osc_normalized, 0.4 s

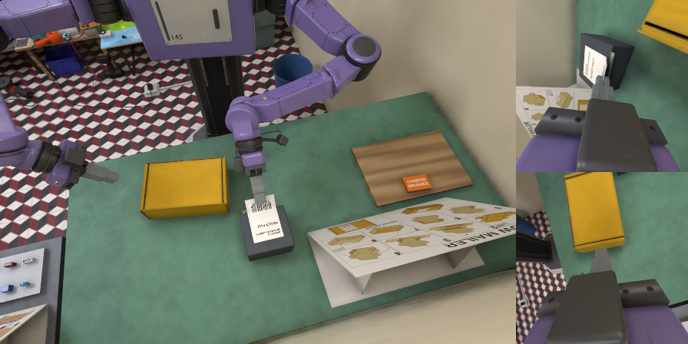R 539 -215 159, 0 64 -77, 100 0 1, 0. L 597 148 102, 75 12 -65, -64 -11 -76, 0. Camera 873 140 779, -46 1 -89, 6 100 -2

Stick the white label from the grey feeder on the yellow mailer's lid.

[0.000, 0.000, 0.000, 0.000, 0.000, 0.000, 1.00, -0.135, -0.024, 0.277, 0.001, 0.002, -0.013, 0.99]
